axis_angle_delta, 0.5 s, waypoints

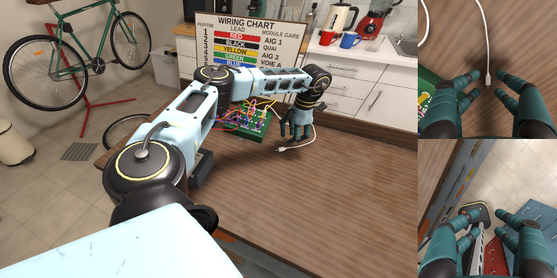R 397 -286 195, 0 0 -100, -23 -97 0, 25, tips 19 -20 131, 19 20 131, -19 20 131, -19 -20 131. L 562 418 66, 0 0 -100, -17 -99 0, 24, tips 19 20 131, 19 -20 131, -19 -20 131, -19 21 131. Base. Head 66 44. Camera 88 75 534, 29 66 -69, 92 -40 0

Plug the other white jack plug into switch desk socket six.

right position: 0.0 0.0 0.0; rotation: -0.51 0.86 -0.07 0.1; gripper: 2.5; thumb: 0.0 0.0 0.0; index: 0.0 0.1 0.0; middle: 0.0 0.0 0.0; ring: 0.0 0.0 0.0
left position: 0.1 -0.1 -4.2; rotation: 0.18 -0.13 0.97 1.0; gripper: 2.4; thumb: 0.0 -0.1 0.0; index: 0.0 0.0 0.0; middle: 0.0 0.0 0.0; ring: 0.0 0.0 0.0
base: 0.0 0.0 0.0
head: -0.1 0.0
